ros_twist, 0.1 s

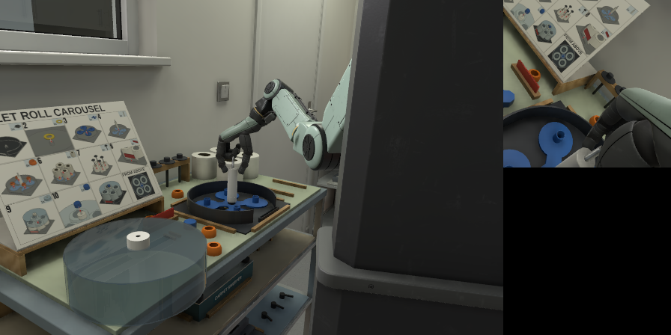R 582 375 1014, 0 0 -100, -1 100 0, 17, tips 19 31 149, 20 82 150, 8 52 89, -13 49 79. Base. Camera -535 151 1342, 95 14 -27, 16 -99 5

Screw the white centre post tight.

twist: {linear: {x: 0.002, y: -0.001, z: 0.006}, angular: {x: -0.02, y: 0.04, z: 1.42}}
gripper: {position: 0.018}
thumb: {thumb_x: 0.000, thumb_y: 0.000, thumb_z: 0.000}
index: {index_x: 0.000, index_y: 0.000, index_z: 0.000}
middle: {middle_x: 0.000, middle_y: 0.000, middle_z: 0.000}
ring: {ring_x: 0.000, ring_y: 0.000, ring_z: 0.000}
cmd_vel: {linear: {x: 0.000, y: 0.000}, angular: {z: 0.00}}
